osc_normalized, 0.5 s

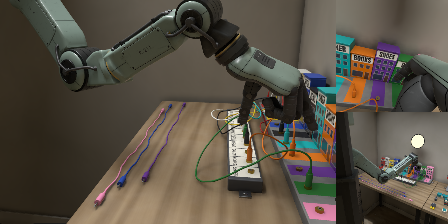R 491 -601 137, 30 13 -94, 55 -84 5, 81, tips 20 -13 148, 19 123 149, 8 52 90, -13 48 80. Base. Camera 12 -1022 330, 46 84 -28, 88 -48 -1

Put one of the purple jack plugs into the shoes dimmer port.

[0.108, 0.453, -0.056, 0.013, -0.007, 0.035, -0.05, 0.001, 0.104, 0.004, 0.001, -0.093, 0.006, 0.000, 0.000, 0.000, 0.000, 0.000, 0.000, 0.000, 0.000, 0.000]
